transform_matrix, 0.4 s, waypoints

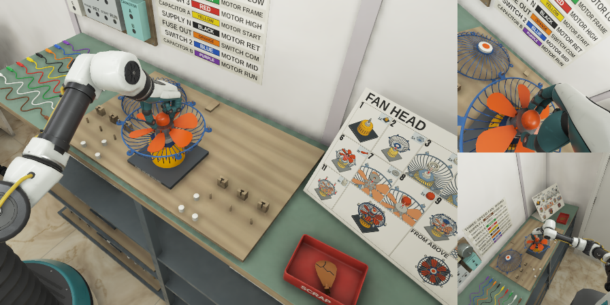R 486 -460 163, -1 -1 -100, 99 -13 -1, 38, tips 15 20 124, 24 73 125, 6 74 125, -10 40 63, -21 38 57. Base. Camera -35 -890 731, 62 29 -72, 44 -90 1
matrix: 0.127 0.992 -0.009 0.486 0.992 -0.127 -0.010 -0.460 -0.011 -0.008 -1.000 0.163; gripper: 0.038; thumb: 0.015 0.020 0.124; index: 0.024 0.073 0.125; middle: 0.006 0.074 0.125; ring: -0.010 0.040 0.063; little: -0.021 0.038 0.057
base: 0.000 0.000 0.000

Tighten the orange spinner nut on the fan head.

matrix: -0.551 0.834 -0.005 0.487 0.834 0.551 0.001 -0.460 0.003 -0.004 -1.000 0.163; thumb: 0.016 0.021 0.124; index: 0.024 0.072 0.125; ring: -0.010 0.040 0.066; little: -0.021 0.039 0.060
